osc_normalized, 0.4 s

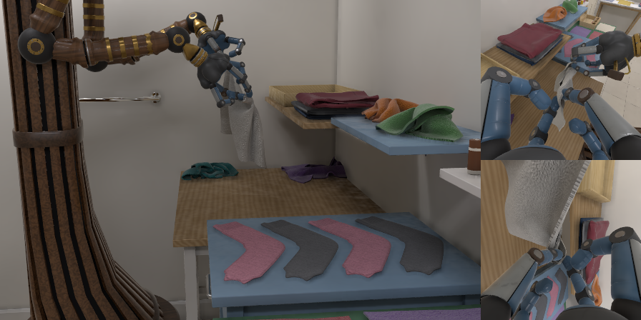R 516 -209 1130, 77 0 -64, 38 -81 45, 3, tips 0 -8 178, 34 0 132, 3 15 180, -34 0 133. L 510 -15 1219, 27 -77 -58, -51 -62 60, 1, tips 0 9 178, 34 0 132, -1 -11 179, -34 0 132. Camera 46 -1943 1282, 25 95 -20, 97 -26 -1

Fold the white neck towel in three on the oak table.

[-0.005, 0.202, -0.159, 0.105, -0.072, 0.007, 1.00, 0.000, 0.000, 0.000, 0.000, 0.000, 0.000, 0.000, 0.000, 0.000, 0.000, 0.000, 0.000, 0.027, 0.031, 0.215, 0.054, 0.223, 0.005, 1.00, 0.000, 0.000, 0.000, 0.000, 0.000, 0.000, 0.000, 0.000, 0.000, 0.000, 0.000, 0.000]
